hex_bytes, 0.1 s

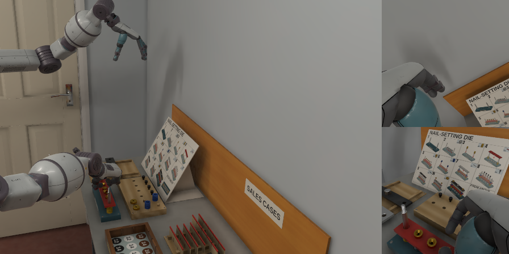R -325 786 1408, -24 90 37, 79 -4 61, 14, tips 24 34 133, 26 82 136, 9 55 93. L -279 301 1807, 0 100 0, -89 0 -45, 119, tips 22 14 152, 30 -130 154, 6 -130 154. Base. Camera 888, 2 34 94, 100 -5 0

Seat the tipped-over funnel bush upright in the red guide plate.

7DF7FD846800800800E20800800800800800800800800800800800800800800800000800800800800800800800800800800800800
